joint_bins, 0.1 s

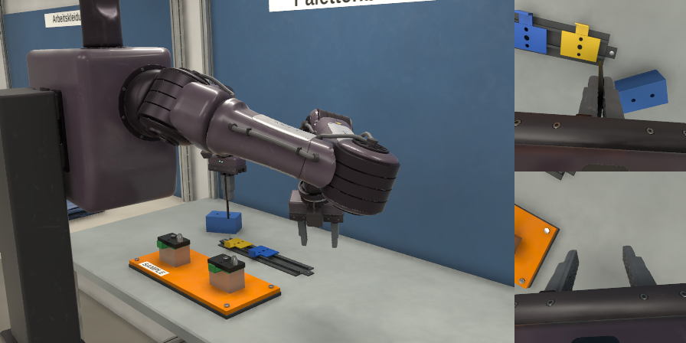R joints 54 60 -64 123 -71 -24 -77, 443 -154 169, 31 25 -92, 63 -78 0, 55. L joints 102 48 -122 82 -67 11 136, 539 333 149, 1 -1 -100, -21 98 -1, 5. Torso joints 849. Base. Camera -362 -1002 605, 59 78 -23, 79 -61 -3

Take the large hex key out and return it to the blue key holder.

128 128 128 128 128 128 128 127 122 125 129 107 128 135 130 0 128 128 128 128
